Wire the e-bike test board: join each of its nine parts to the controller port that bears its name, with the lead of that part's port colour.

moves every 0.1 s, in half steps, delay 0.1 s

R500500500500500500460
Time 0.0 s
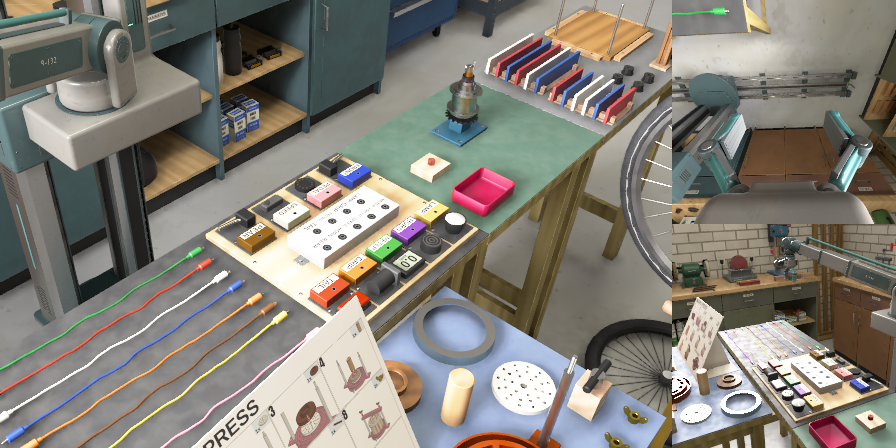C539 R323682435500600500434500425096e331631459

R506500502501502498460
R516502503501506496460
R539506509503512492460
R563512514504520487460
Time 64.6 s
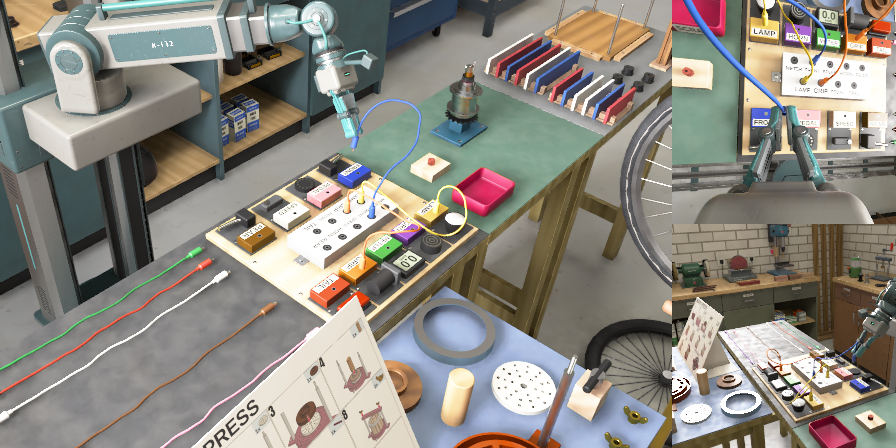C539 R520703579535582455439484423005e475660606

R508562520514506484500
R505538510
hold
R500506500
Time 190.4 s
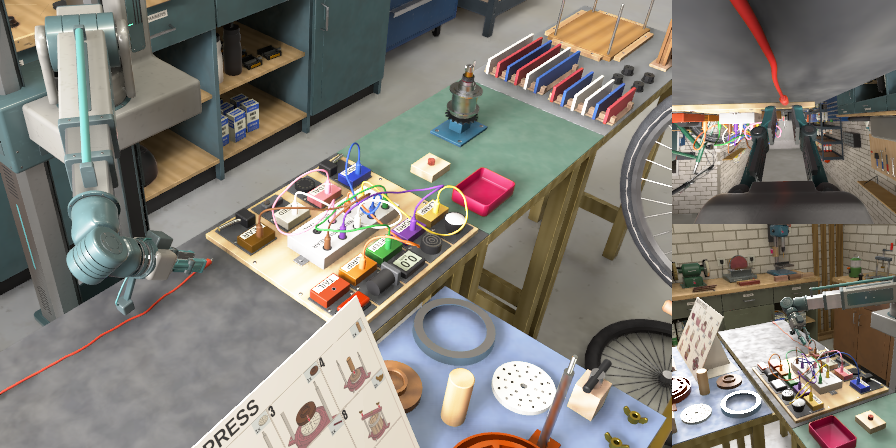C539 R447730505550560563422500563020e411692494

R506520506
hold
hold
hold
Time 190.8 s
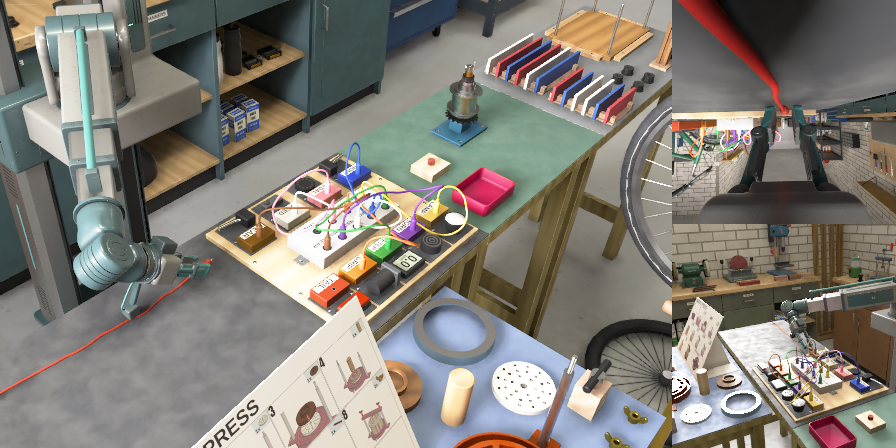C539 R448733507550559563422500562020e412695494

R500500500500500500480
hold
hold
hold
hold
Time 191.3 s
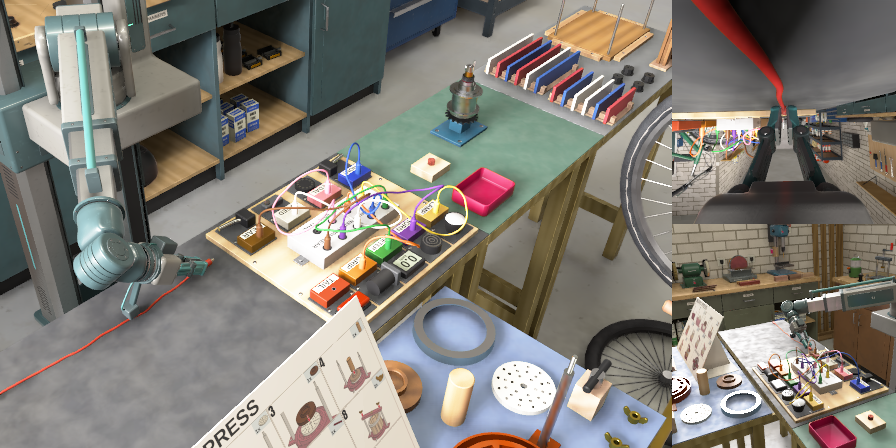C539 R448733507550559563422500562006e412695495

hold
hold
hold
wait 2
R503492499498498499500
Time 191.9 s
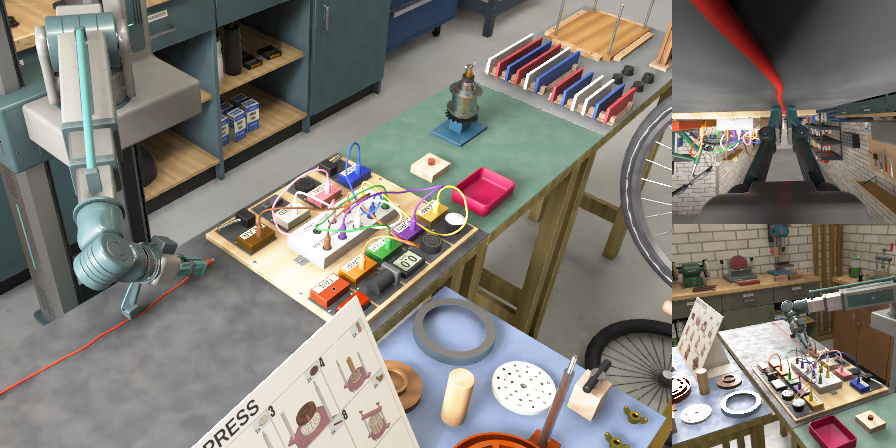C539 R448733507550559563422500562005e412695494

R508480496496496499500
R521458492488490498500
R536436487478482495500
R555412480465472493500
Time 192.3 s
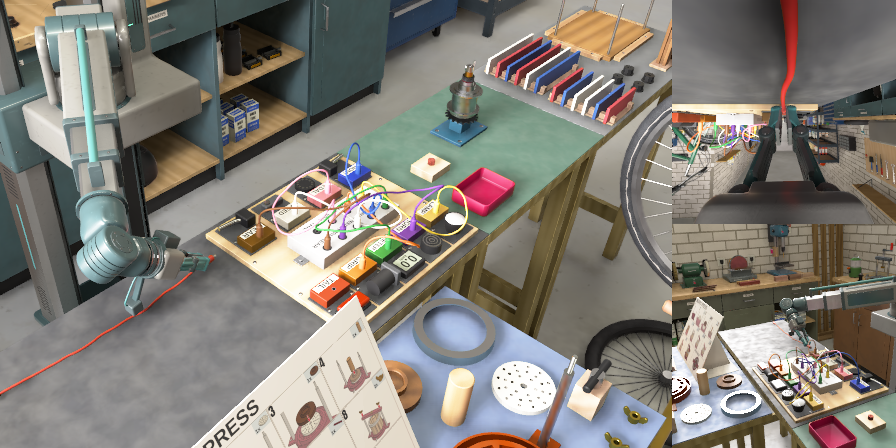C539 R450729506548562562419504559005e414692494

R571396475455464489500
R581386472449460488500
R587382472447458487500
R587382474446456486500
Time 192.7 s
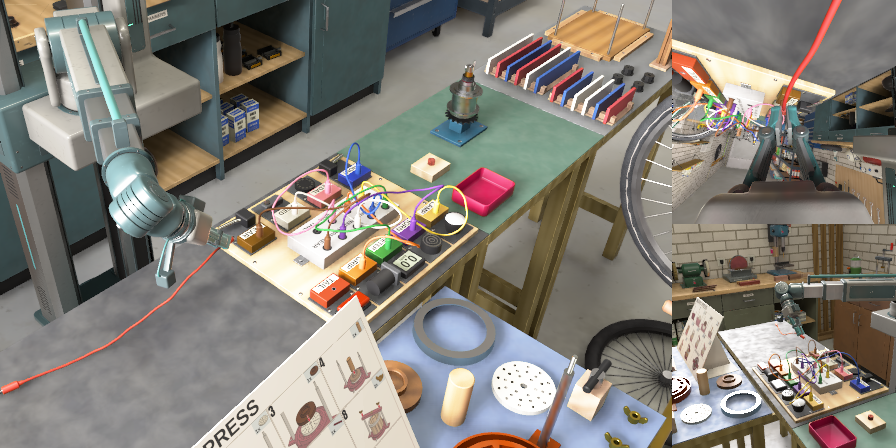C539 R462710501539575553410522537005e428671494

R588382474446456486500
R587390472446456486500
R588400470446456486500
R592420463446456486500
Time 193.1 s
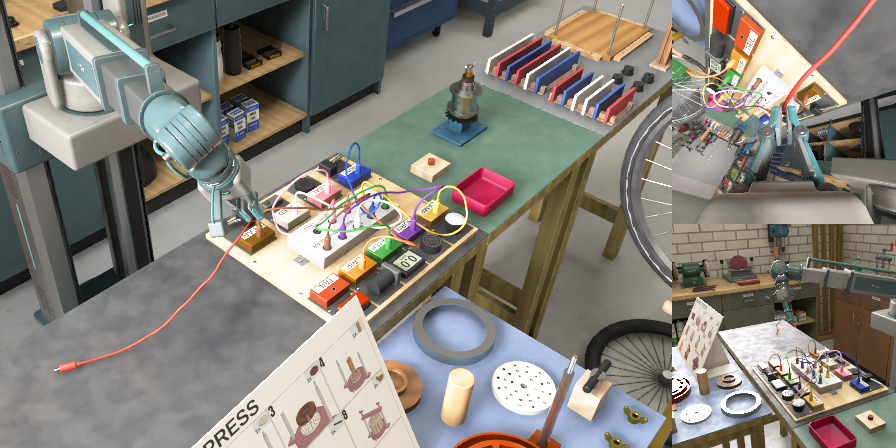C539 R478690496534587535407535501005e444648497

R597442460446456486500
R605470461445456488500
R607492468443456488500
R598522484443456488500
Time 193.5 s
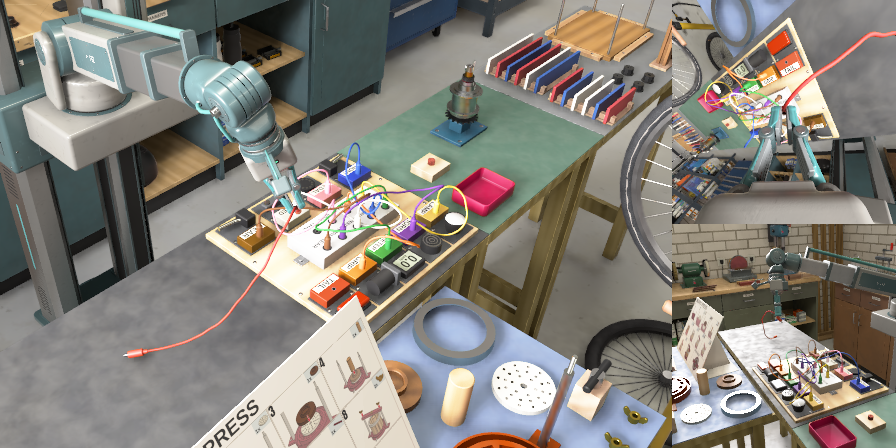C539 R496680489534593514414536463005e460634500

R578548498444456486500
R551580511446456486500
R527602515446458486500
R507620517446458486500
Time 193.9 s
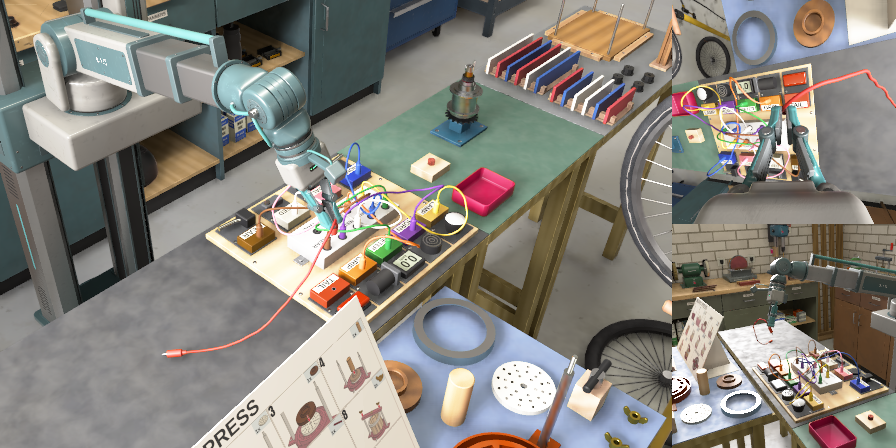C539 R509689489540591492432524431005e470641510

R496624518447460487500
R493612515457466490500
R492592512466474493500
R494564506480484496500
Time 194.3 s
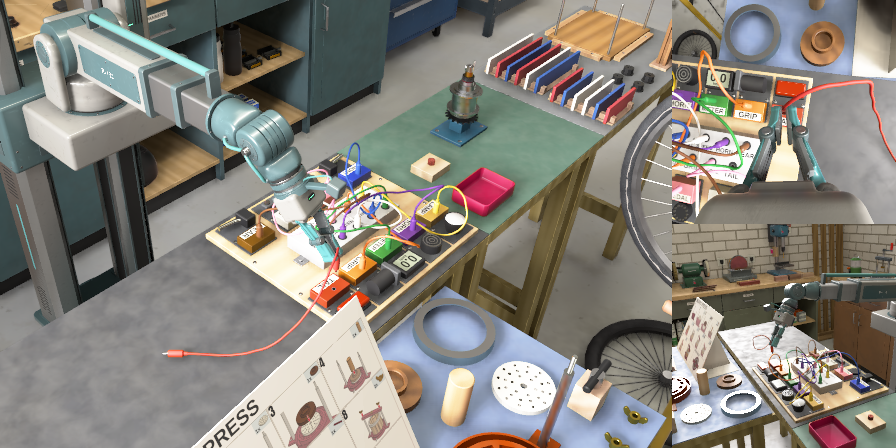C539 R509710492551583476451505413005e464662522

R494540504488492498500
hold
hold
hold
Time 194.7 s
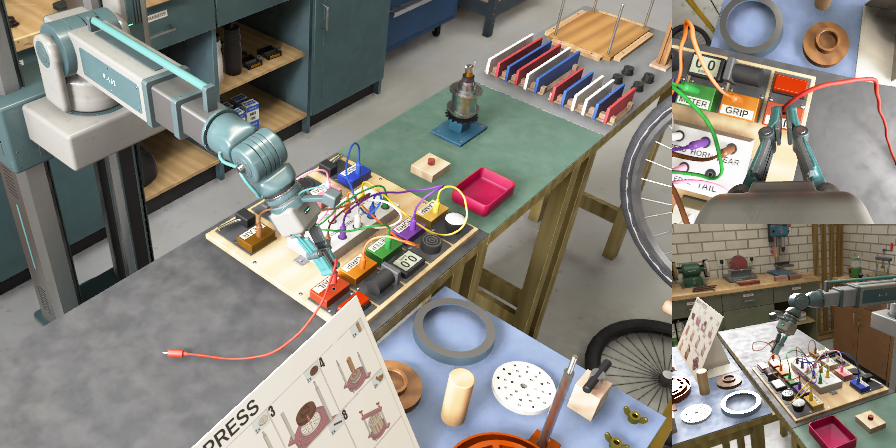C539 R509717492553580473456499410005e461671526

hold
R500504500501500498500
R500508500
R500514500501500498500
R500516500
R500518500
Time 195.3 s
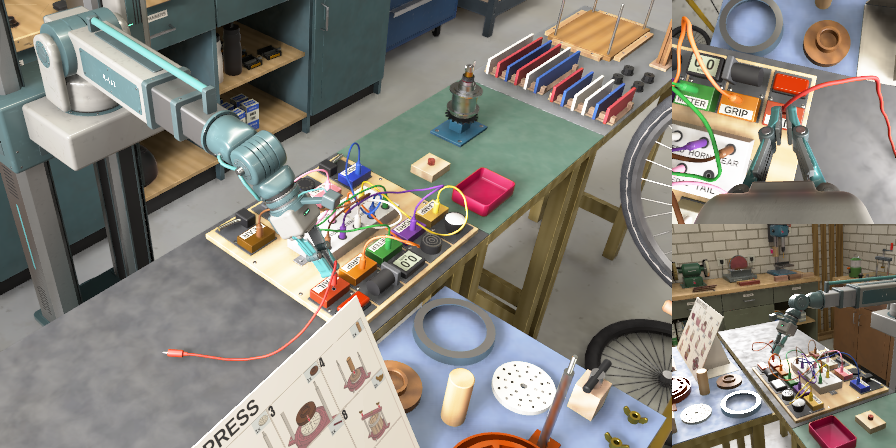C539 R509718492554580473456499410005e461673526

R500520500
R500524500
R500528500
hold
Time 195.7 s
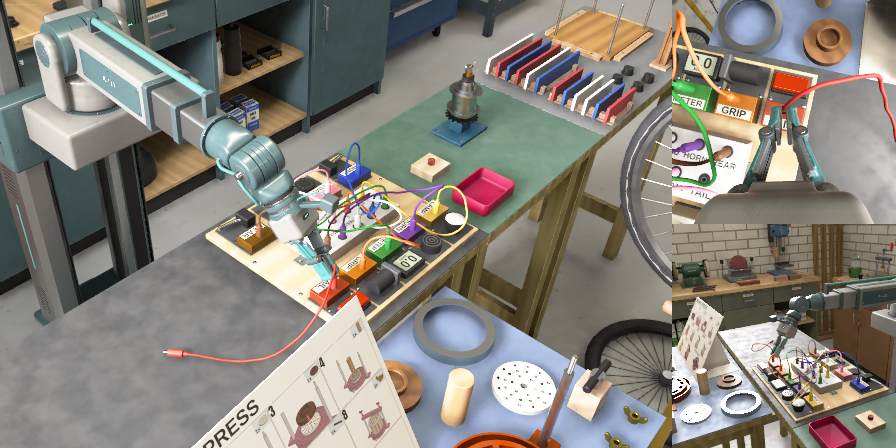C539 R509720492555579473456499410005e460675526

hold
hold
R503508499
R502502501
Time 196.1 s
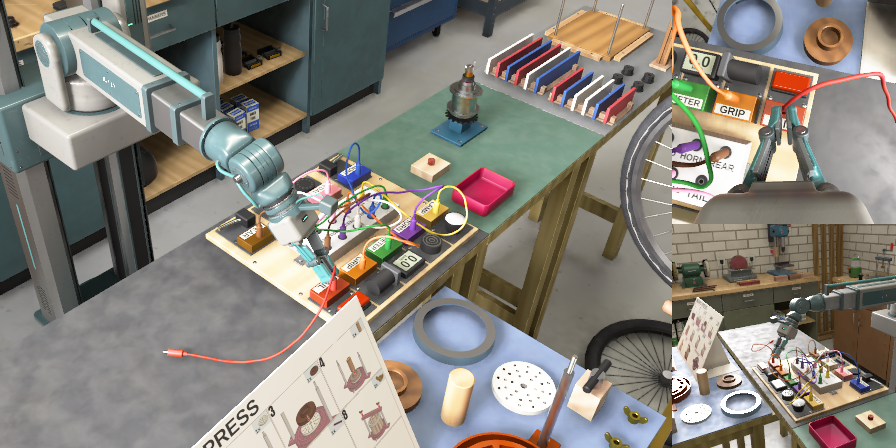C539 R509721492555579472456500410005e460676526

R502500501
R500498500
hold
R500498500
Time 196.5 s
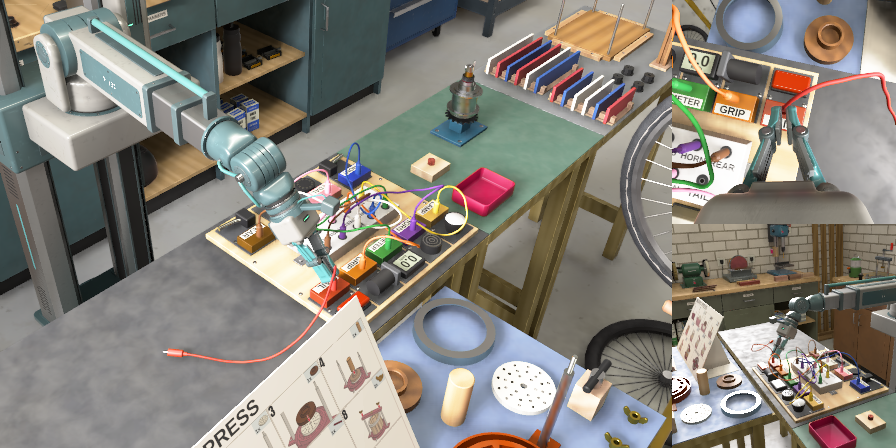C539 R509721492554580473456499410005e461675526

hold
hold
R500498500500500500514
hold
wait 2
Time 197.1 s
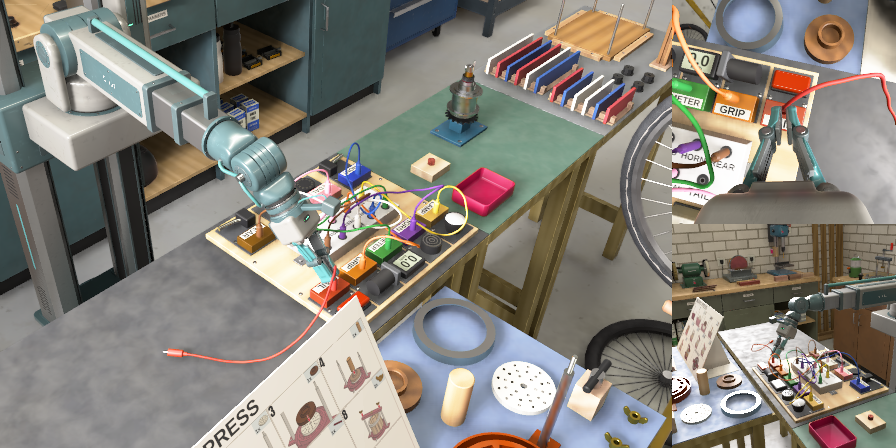C539 R509721492553580473456500410005e461675525

hold
hold
R497496501
R492488504
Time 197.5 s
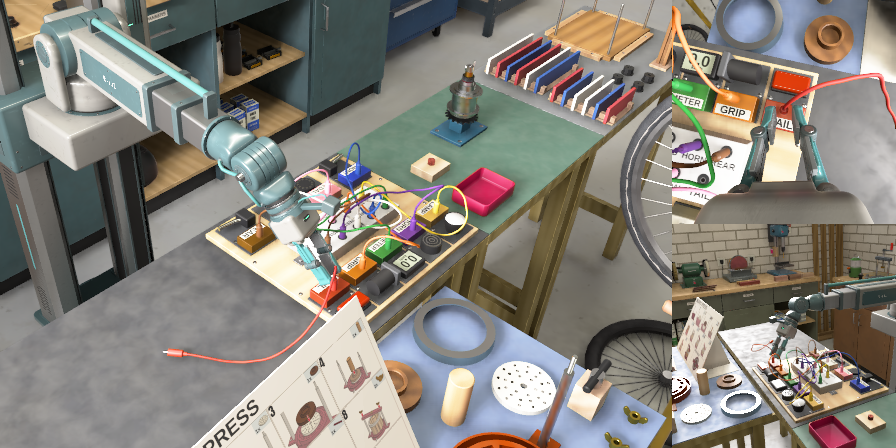C539 R509721492554580473456500410020e461675525

R480472508
R468454513
R458430513502498507500
R449410508504496518500
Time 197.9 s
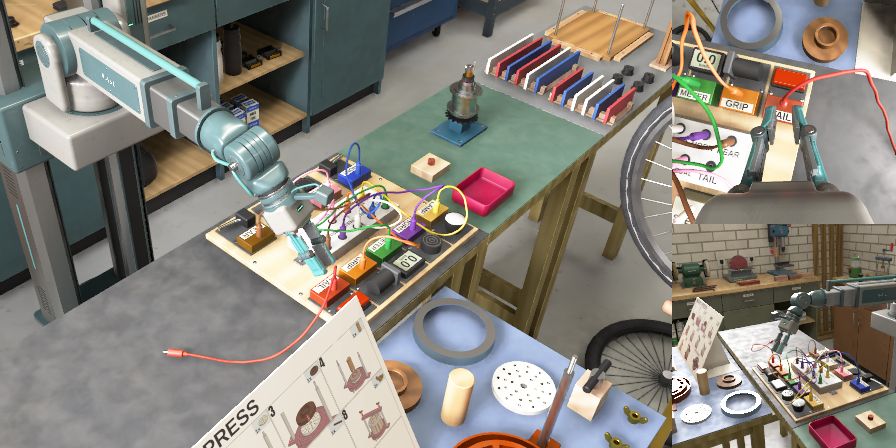C539 R505715494553580473456500410020e458671527

R445396495506492532500
R442392477510488545500
R439400455513486555500
R433418434515486562500
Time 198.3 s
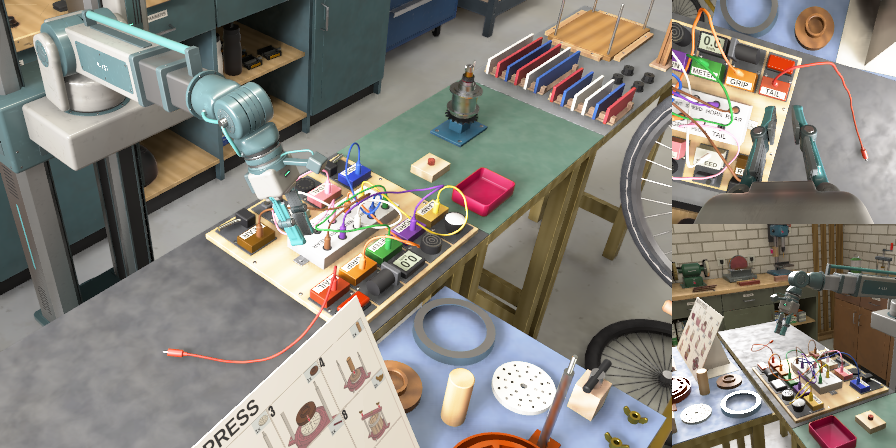C539 R495697492537590480461495408020e457653524

R428452417514484566500
R424490410515484568500
R422528411515484568500
R421560419515484568500
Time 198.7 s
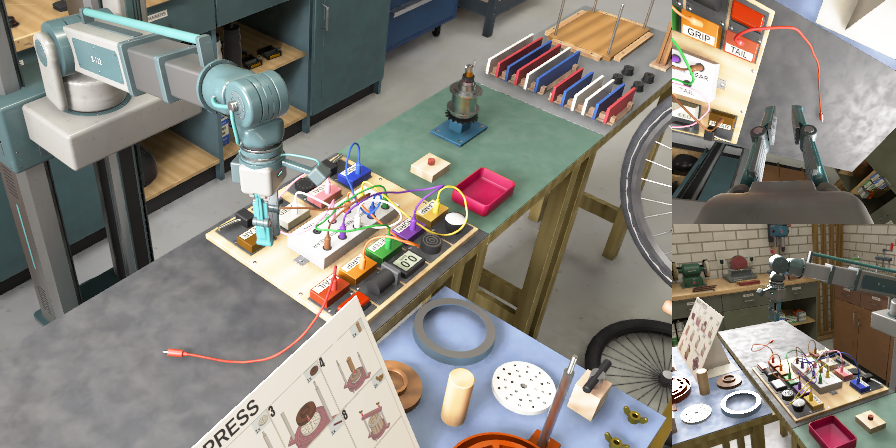C539 R482689478501600490473491404020e465639506

R420584429515484568500
R421600438515484568500
R421608445515484568500
R423612447514484566500
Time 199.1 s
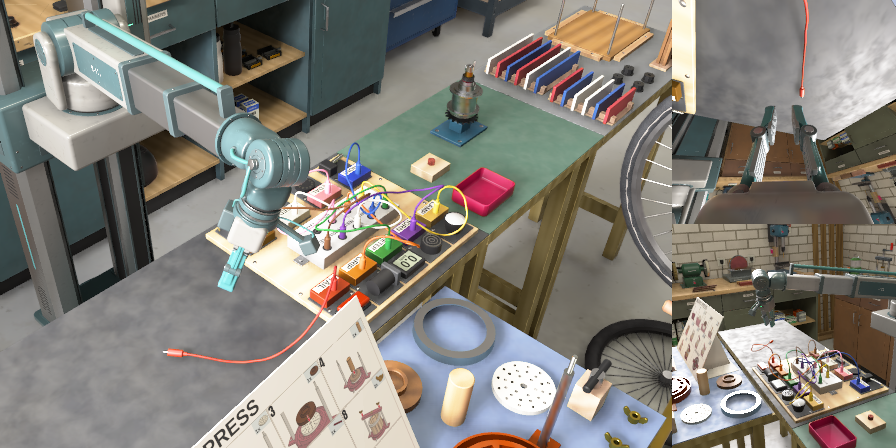C539 R468704466462593498486492401020e473651489

R429606453514486561500
R440594459510488552500
R457574471508490539500
R472550482505492525500
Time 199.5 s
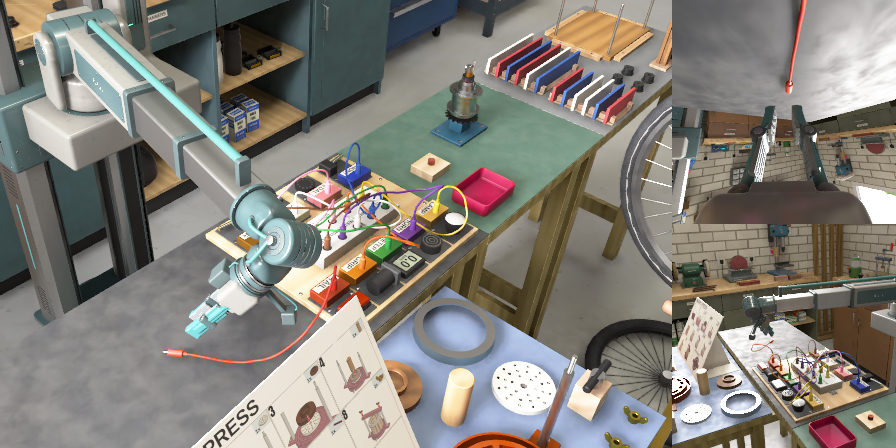C539 R456722458433574500496497400020e479676479

R486528491504496514500
R493512496
hold
hold
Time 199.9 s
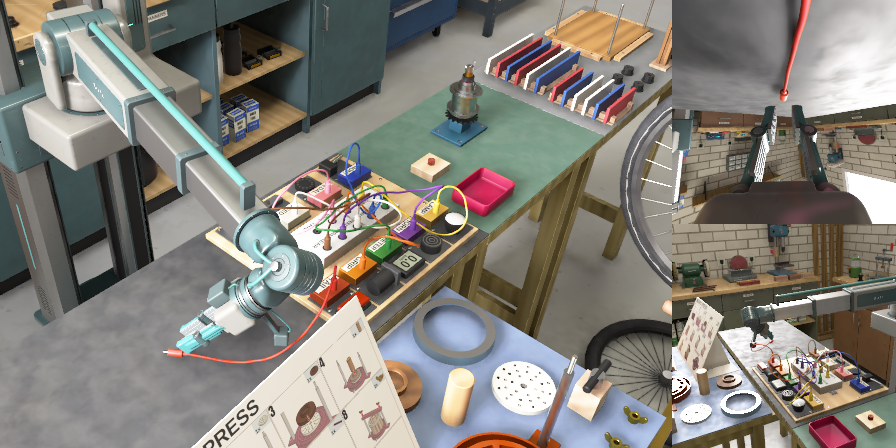C539 R453727457427568500499499400020e480686477

hold
R494510500
R485518499502502501500
R478528497
R478532497
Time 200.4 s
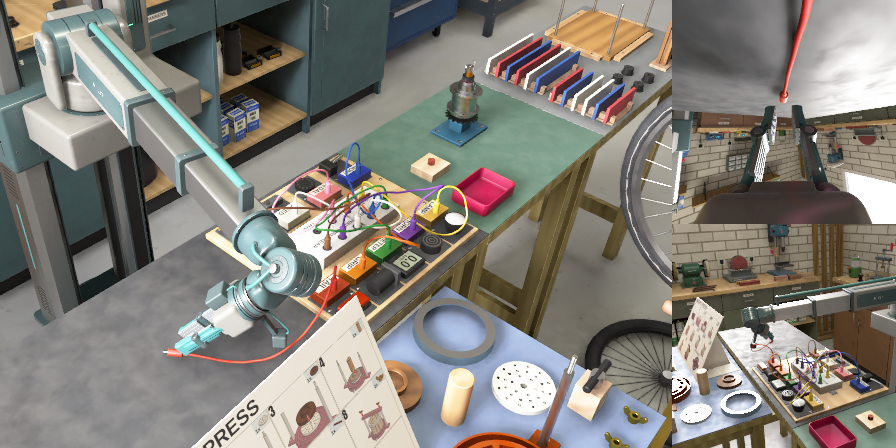C539 R452728457427568500499499400020e479687477

R484528499502502501500
R491522501
hold
hold
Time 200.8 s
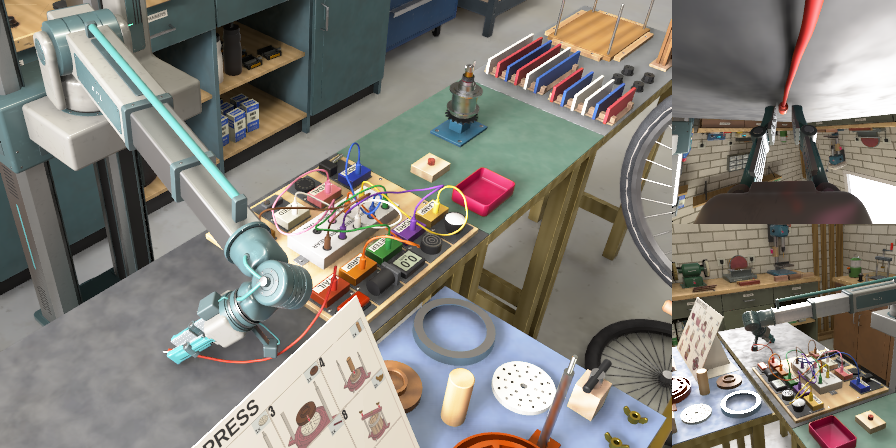C539 R449733456426568502497500400020e476692475

hold
R500502500500500500480
hold
hold
hold
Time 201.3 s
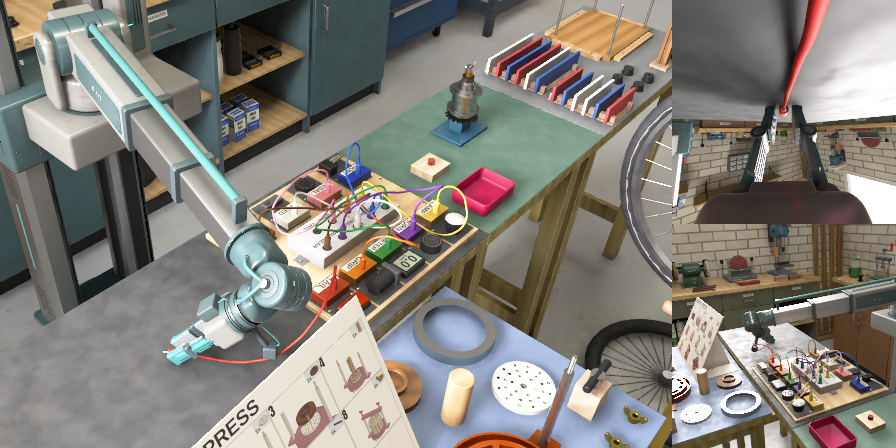C539 R449733456426567502497500400018e476692475

hold
hold
hold
hold
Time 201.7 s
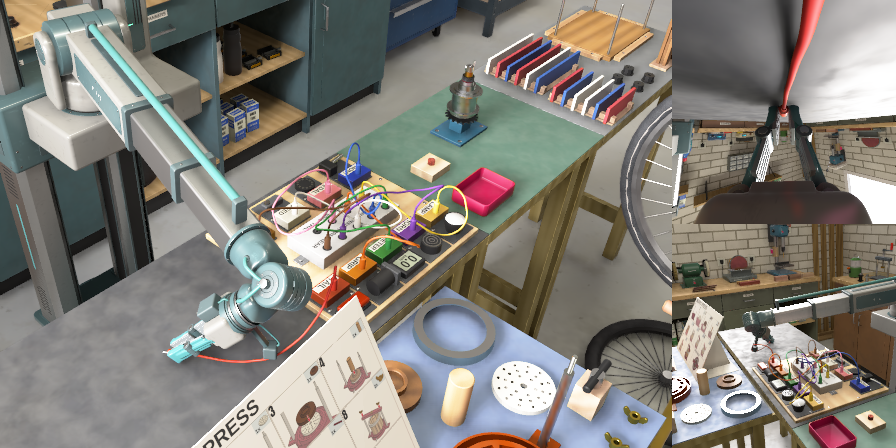C539 R449733456426567502497500400011e476692475

R502494501498500499500
R503482503497502497500
R510458514494506492500
R519436525490510486500
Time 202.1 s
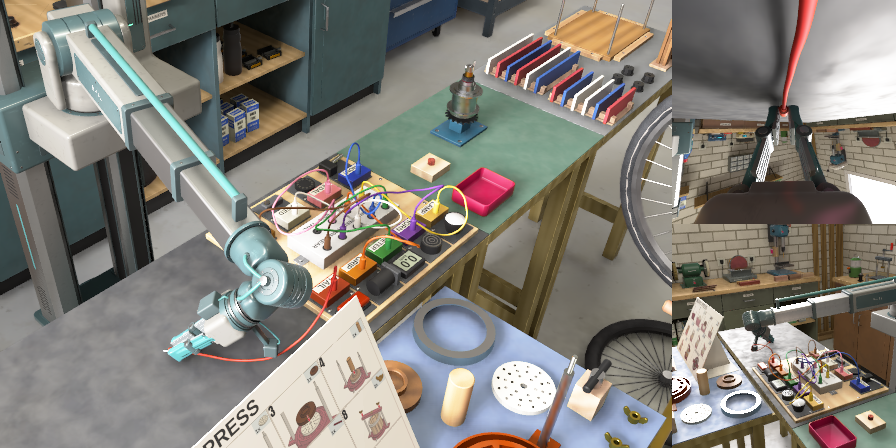C539 R449732457427568502497499400011e476691476

R531414540483514480500
R540396551480520472500
R546386559475522468500
R547384562473524466500
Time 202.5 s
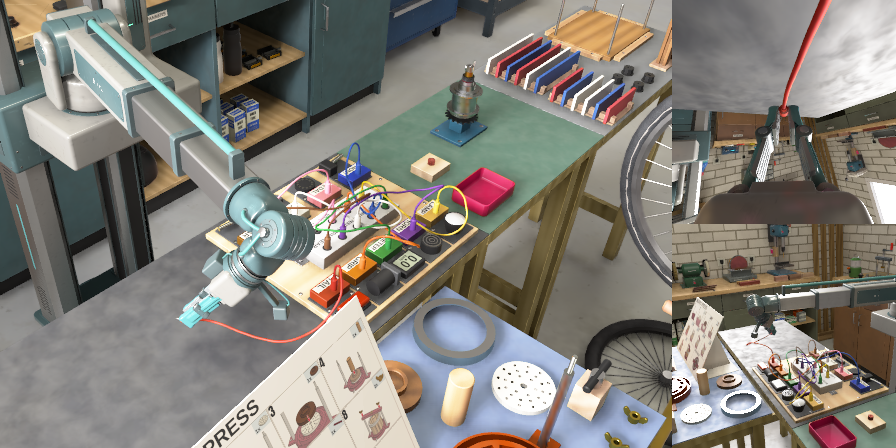C539 R455716464437578501486490401011e476675482

R548384564473524466500
R548388566474526464500
R548398571474526464500
R549414575474526464500
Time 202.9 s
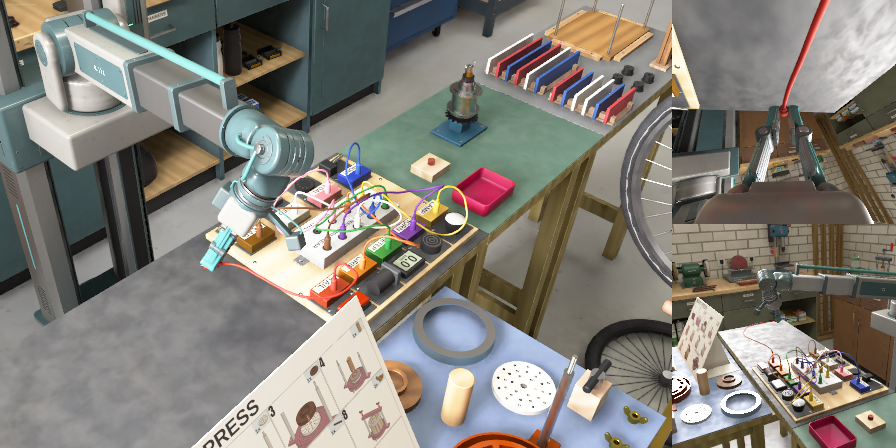C539 R464695475455589495468478408011e474651496

R552442585476524465500
R555470596476524465500
R556500605474524464500
R557518614474526464500
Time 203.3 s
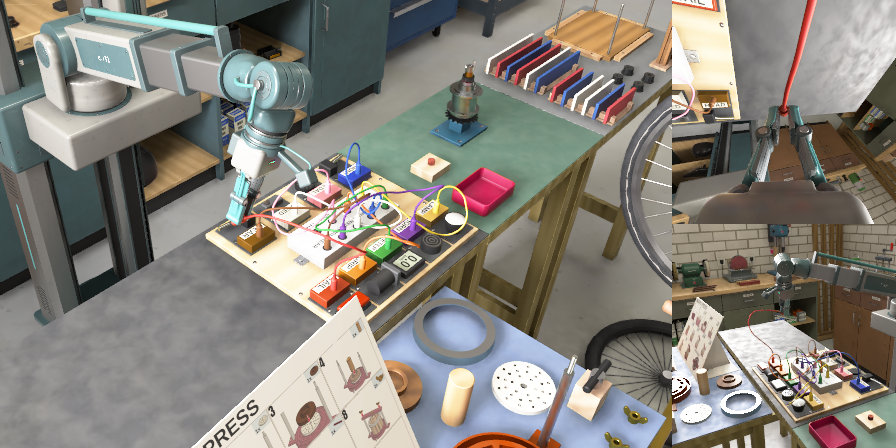C539 R473686491473595485450473418011e472638514

R559530616474526464500
R560534619474526464500
R560536619474524464500
R560534619474524464500
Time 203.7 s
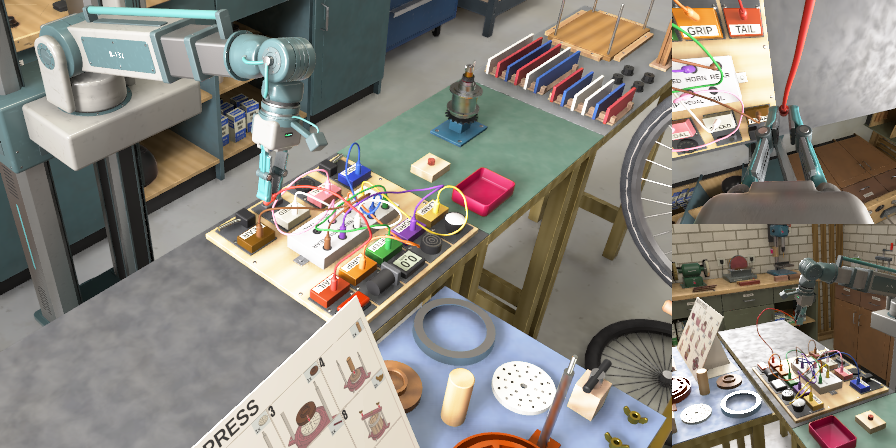C539 R484691512491595472432473432011e470642539

R560536619474524464500
R559538614474524464500
R553546593474524464500
R548556564474524464500
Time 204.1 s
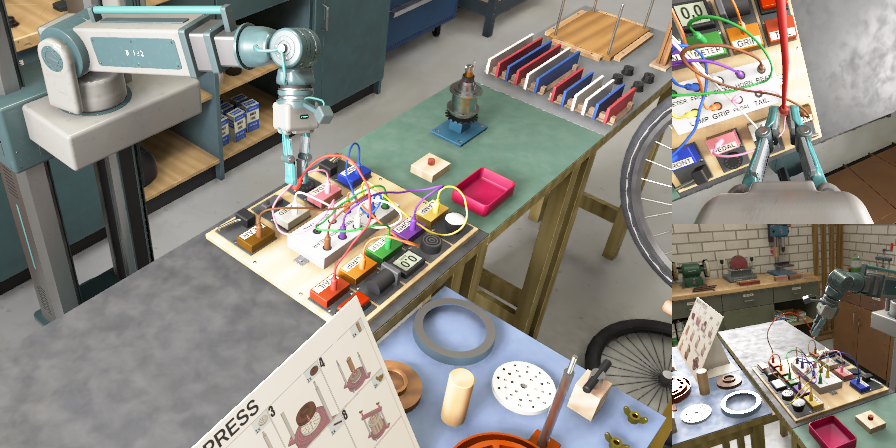C539 R494697532505590456418479447011e469650565

R539570521476524465500
R531578489477522467500
R519576468480518472500
R512566464484514478500
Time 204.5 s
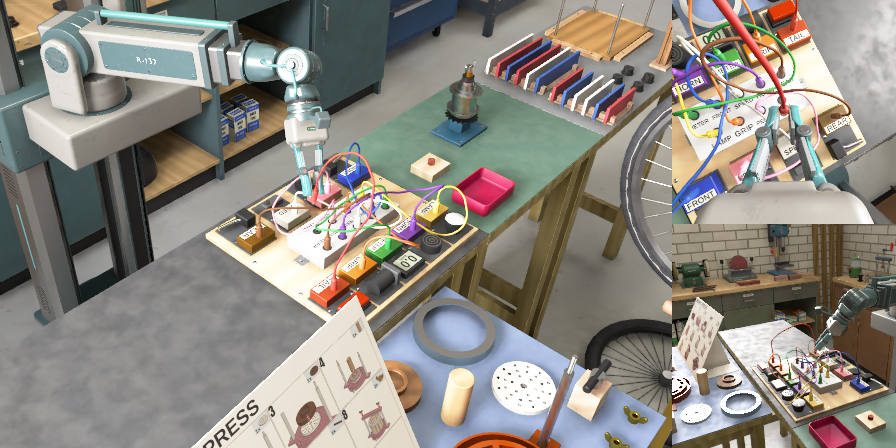C539 R501710536516580441408490462011e469664578

R507548473490508486500
R503530484496504492500
R502514494499502497500
hold
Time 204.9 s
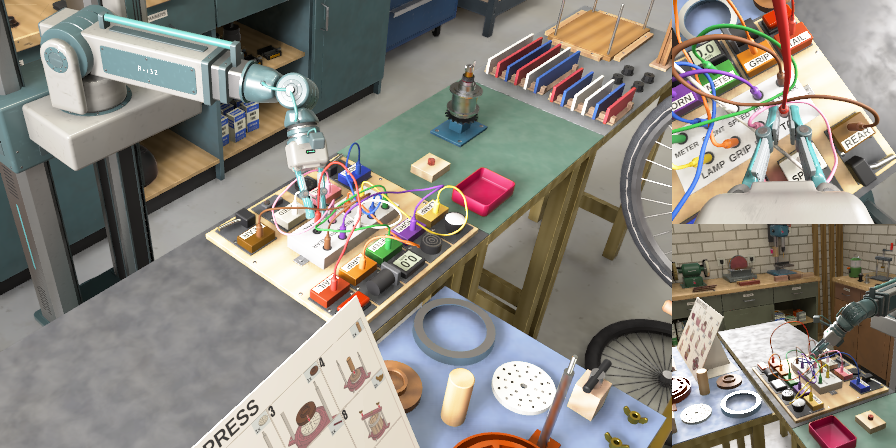C539 R502718532519574436406496467011e468675577

hold
hold
hold
R499502497
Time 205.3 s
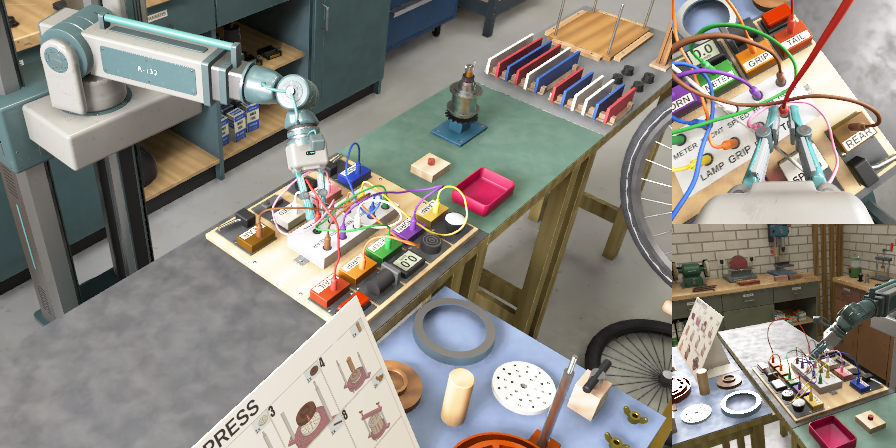C539 R503718532519574436405496468011e468675577

R499506496501500498500
R499512496
R499516497
R500518500
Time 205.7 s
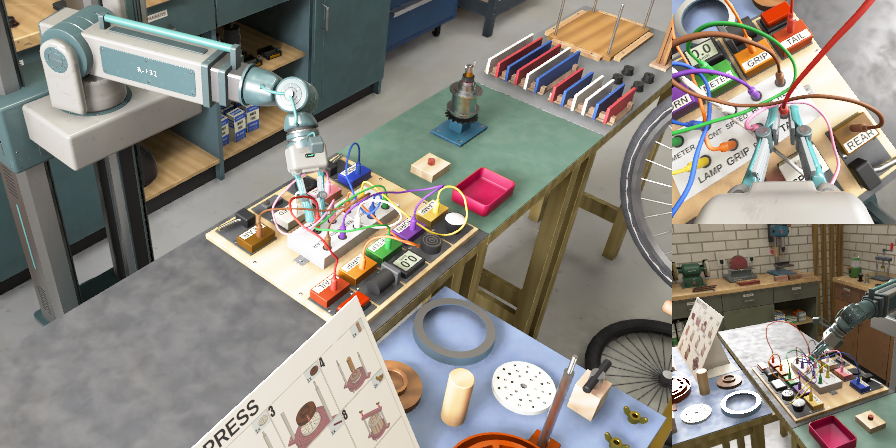C539 R502720531520574436405497468011e468676576

R500520500
R500524500
R500524500
R500522500
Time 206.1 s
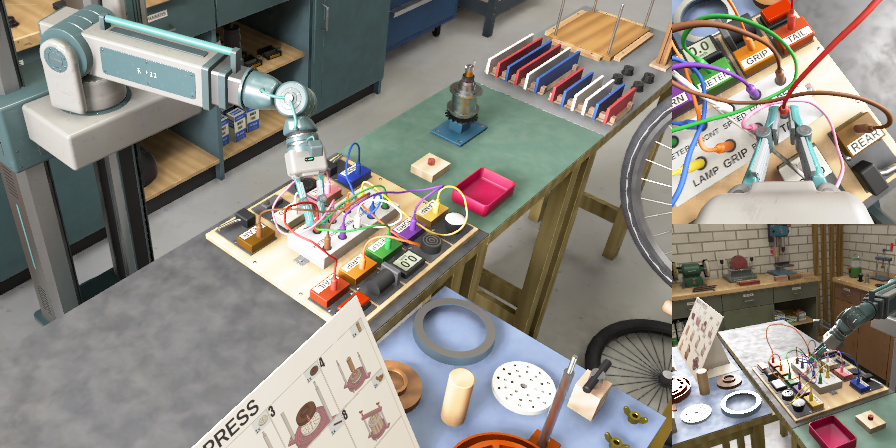C539 R502722531520573435405497468011e468678577

hold
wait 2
R498508499
R498500499
R500498500
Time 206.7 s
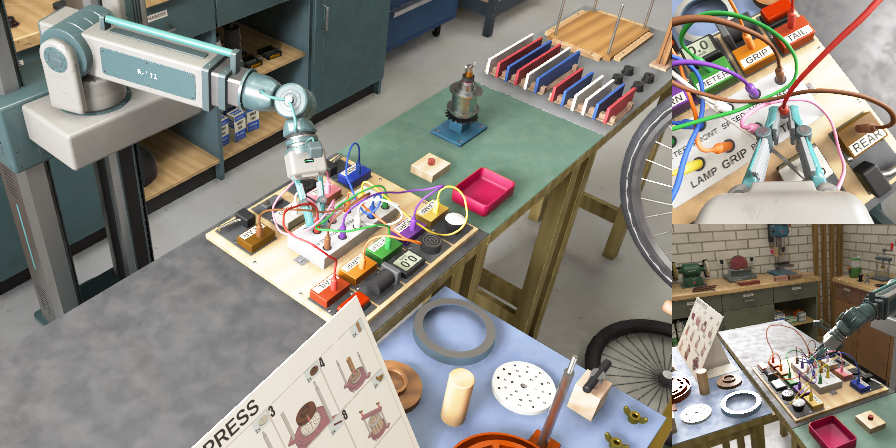C539 R502722531521573435405498468011e468679577

R500496500
hold
hold
R500496500500500500510
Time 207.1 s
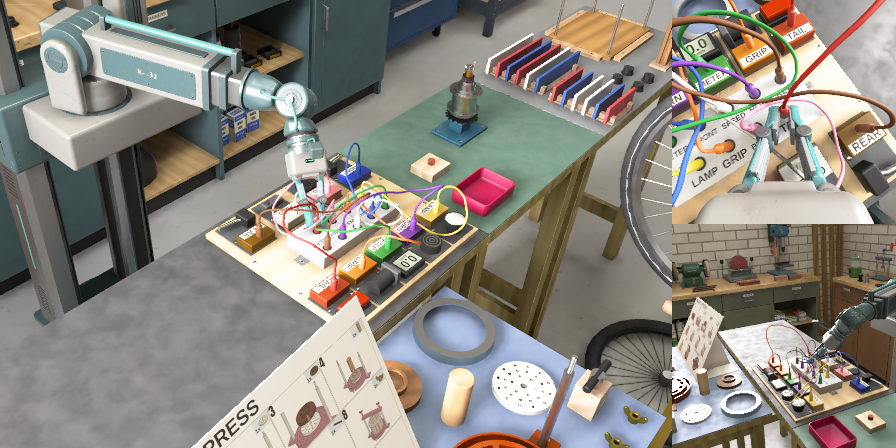C539 R503722531520575436405497468011e468678576

R500496500500500500509
hold
hold
hold
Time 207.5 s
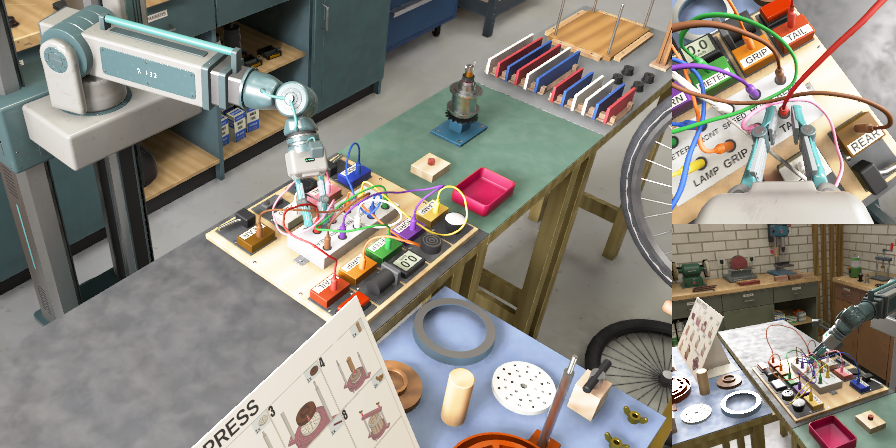C539 R503722531520575437405497468020e468678576

hold
R497496501
R498486506
R496468513
R493446521
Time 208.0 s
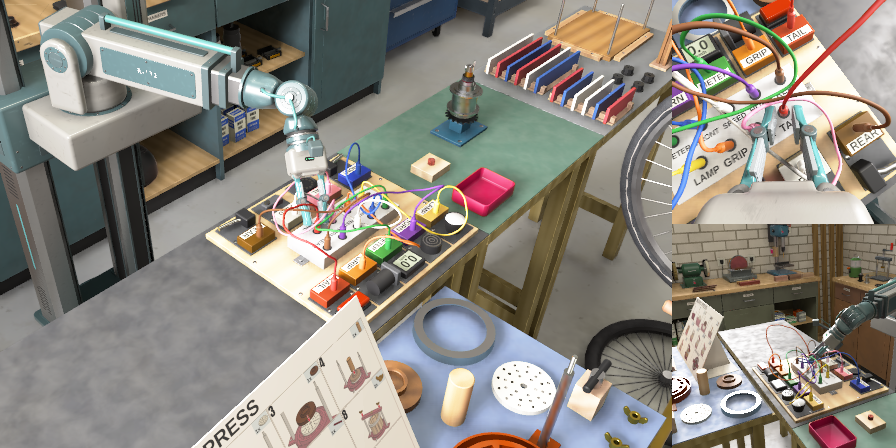C539 R502721531520575437405497468020e468677576

R491422528
R488402536502500501500
R488386542504500501500
R488374544506500502500
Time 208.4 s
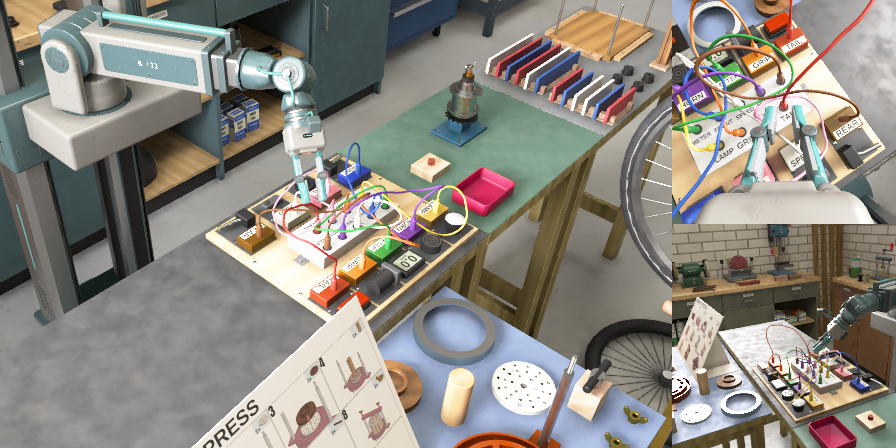C539 R501708536520575437405497468020e466667580

R484374537506500502500
R479384520508500503500
R472406491508500503500
R463434452508502503500
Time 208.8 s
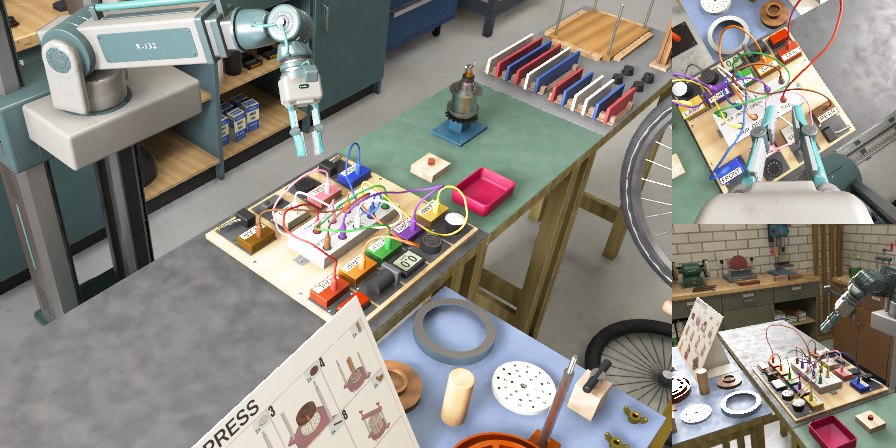C539 R498687543519578440405498467020e464649584

R456460416509502503500
R449482386510500501500
R444494368508500501500
R442500363508500501500
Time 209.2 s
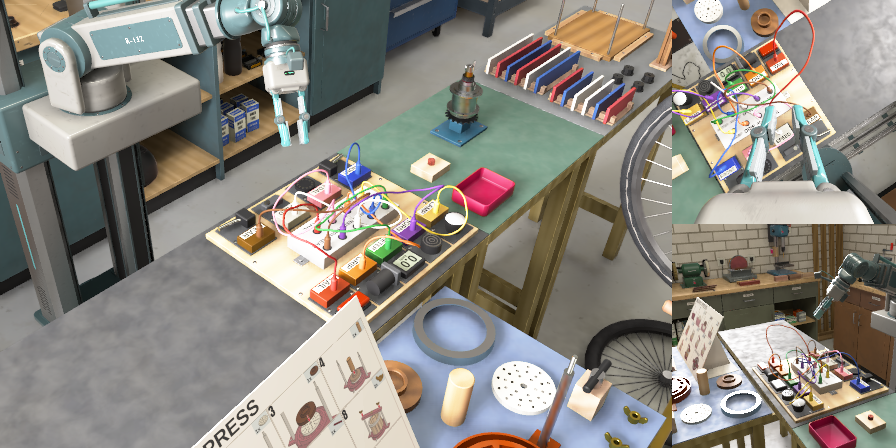C539 R491677531517581445405498468020e460640572

R443500361508502503500
R443500361508502503500
R446500369508500503500
R450502383506500502500
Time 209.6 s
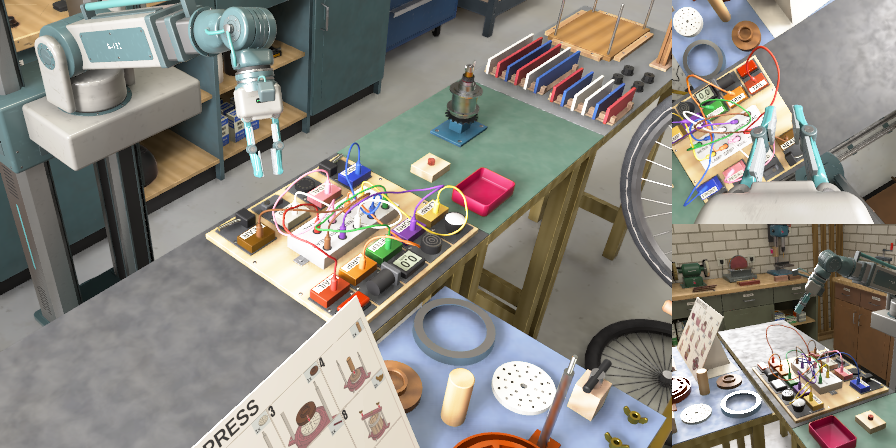C539 R481677506517585449405499468020e453638550

R461502407504500501500
R471504434
R483502461502500501500
hold
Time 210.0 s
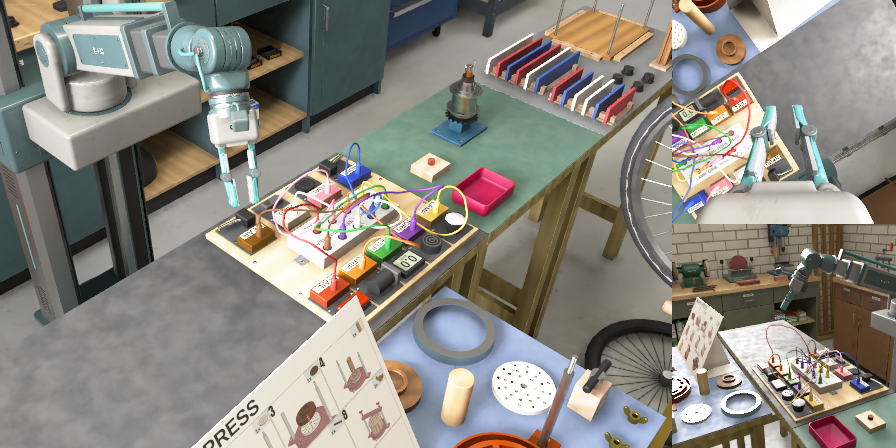C539 R473678488516586452405500468020e448637533

hold
R500500500
hold
hold
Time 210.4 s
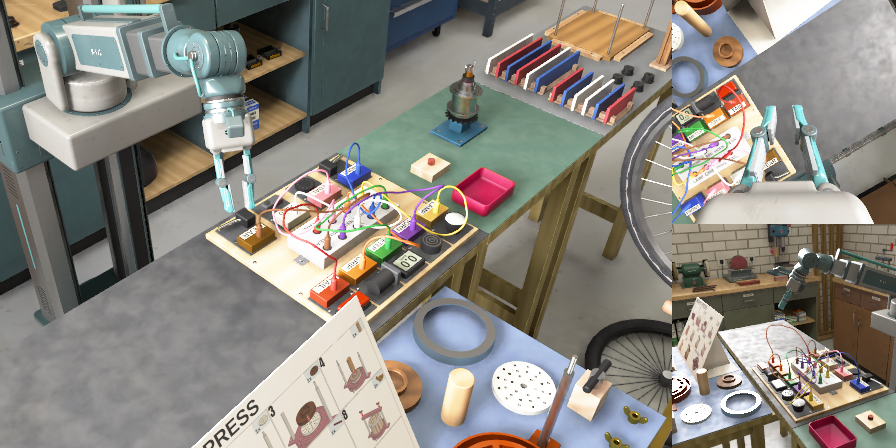C539 R472678486516587453405500468020e447637531

hold
hold
hold
hold
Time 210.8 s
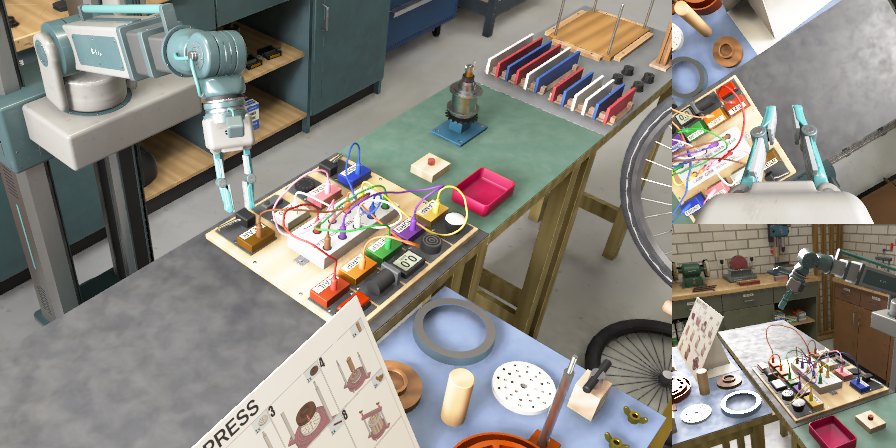C539 R472678486516587453405500468020e447637531

hold
hold
hold
hold
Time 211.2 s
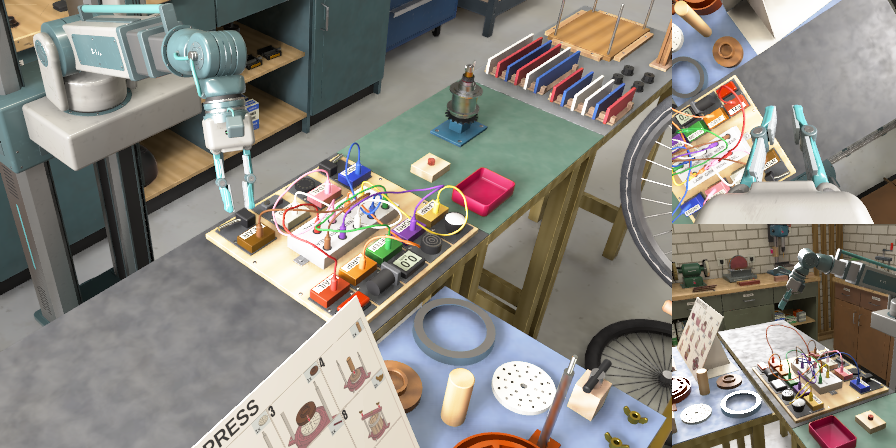C539 R472678486516587453405500468020e447637531

done
